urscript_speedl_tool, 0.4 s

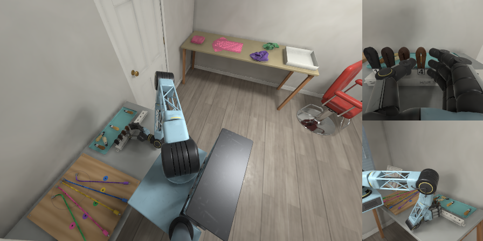R -423 910 537, -92 -2 39, 39 5 92, 29, tips 0 -28 176, 30 23 178, 0 24 178, -30 24 178. Base. Camera 968, 0 82 57, 100 0 0

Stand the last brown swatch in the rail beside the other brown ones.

speedl(in_tool([0.071, -0.026, -0.068, 0.46, -0.08, -0.49]), a=5)
rq_move(209)
set_thumb([0.000, 0.006, 0.000])
set_index([0.000, -0.001, 0.000])
set_middle([0.000, -0.001, 0.003])
set_ring([0.000, -0.001, 0.000])
set_base([0.000, 0.000, 0.000])
